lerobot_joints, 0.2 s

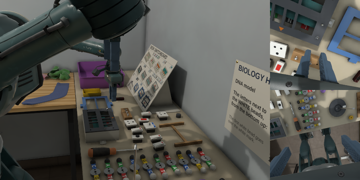R joints 120 25 -86 106 -59 98 -96, 349 -50 389, 0 0 -100, 0 -100 0, 110. L joints 67 71 -79 104 -100 82 -138, 424 368 105, 1 -1 -100, -14 99 -1, 20. Torso joints 405. Base. Camera 244 -726 562, 24 91 -35, 97 -24 4
{"right_j1.pos": 120.2, "right_j2.pos": 25.2, "right_j3.pos": -86.4, "right_j4.pos": 105.9, "right_j5.pos": -59.0, "right_j6.pos": 97.6, "right_j7.pos": -96.3, "right_grip.pos": 100, "left_j1.pos": 67.4, "left_j2.pos": 70.6, "left_j3.pos": -78.5, "left_j4.pos": 103.9, "left_j5.pos": -99.5, "left_j6.pos": 81.8, "left_j7.pos": -138.5, "left_grip.pos": 18, "t1.pos": 405.2, "forward.pos": 0.0, "left.pos": 0.0, "turn_left.pos": 0.0}

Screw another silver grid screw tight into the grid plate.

{"right_j1.pos": 120.1, "right_j2.pos": 25.2, "right_j3.pos": -86.5, "right_j4.pos": 105.9, "right_j5.pos": -59.0, "right_j6.pos": 97.5, "right_j7.pos": -96.3, "right_grip.pos": 100, "left_j1.pos": 67.7, "left_j2.pos": 67.5, "left_j3.pos": -77.6, "left_j4.pos": 98.9, "left_j5.pos": -99.7, "left_j6.pos": 82.7, "left_j7.pos": -114.9, "left_grip.pos": 18, "t1.pos": 405.8, "forward.pos": 0.2, "left.pos": 0.1, "turn_left.pos": 0.0}
